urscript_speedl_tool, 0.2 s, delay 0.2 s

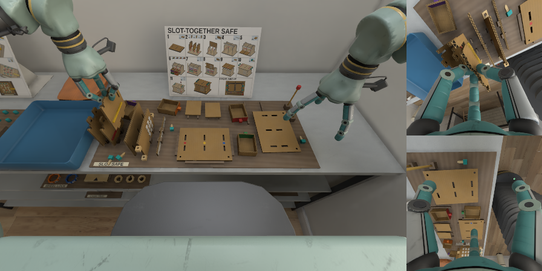R 335 360 323, 0 100 0, -51 0 -86, 142, tips 0 -82 147, 71 41 147, -71 41 147. L -301 336 386, 1 100 1, 100 -1 -1, 2, tips 0 13 146, 5 -4 145, -6 -4 146. Base. Head 0 54. Camera 558, 0 82 58, 100 0 0

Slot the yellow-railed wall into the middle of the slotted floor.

speedl(in_tool([0.001, -0.001, 0.001, 0.00, 0.00, 0.00]), a=5) # right
rq_move(0) # right
set_thumb([0.000, 0.000, 0.000]) # right
set_index([0.000, 0.000, 0.000]) # right
set_middle([0.000, 0.000, 0.000]) # right
speedl(in_tool([-0.022, 0.233, -0.010, -0.02, 0.00, 0.02]), a=5) # left
rq_move(255) # left
set_thumb([0.000, 0.000, 0.000]) # left
set_index([0.000, 0.000, 0.000]) # left
set_middle([0.000, 0.000, 0.000]) # left
set_base([0.000, 0.000, 0.00])
set_head([0.00, 0.00])
